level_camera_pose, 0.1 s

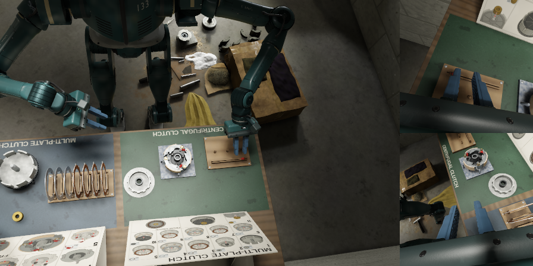R -187 1011 430, 67 75 -1, -1 -1 -100, 29. L 292 1127 391, 13 76 -64, -98 -2 -21, 22. Base. Camera 2036, 12 92 37, 99 -13 0
R453753357567575499499499400029 L573782348513576436402498479022 B500500500

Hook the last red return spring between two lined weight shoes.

L578787348508575434401498486022
